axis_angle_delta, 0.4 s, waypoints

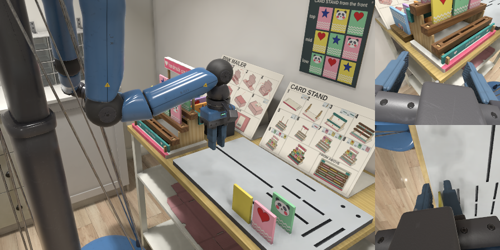R 328 -289 183, 0 1 -100, 99 -10 0, 22. L 304 376 119, 65 -71 -25, -76 -62 -19, 94. Base. Camera -253 -914 666, 54 72 -44, 80 -61 -1

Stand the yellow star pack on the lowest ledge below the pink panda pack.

right position: -2.8 -14.4 -4.7; rotation: -1.00 0.10 0.01 0.5
left position: 0.0 0.0 0.0
base: 0.0 0.0 0.0
